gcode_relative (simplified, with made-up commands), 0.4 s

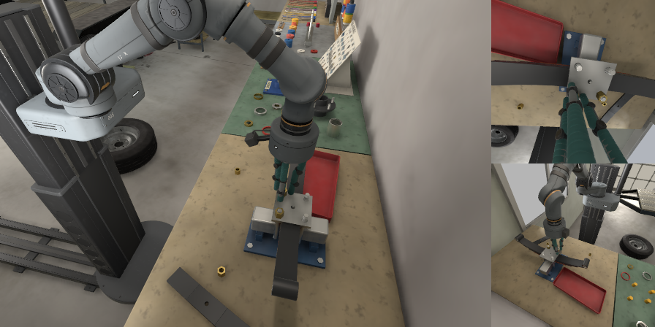R 641 -79 162, -1 0 -100, 77 -64 -1, 28. Base. Camera 633 -539 669, -14 72 -68, 98 21 2

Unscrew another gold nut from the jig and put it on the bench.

G91 G1 X0.6 Y-0.3 Z0.2 A-0.4 B-0.4 C-47.6 S28.4
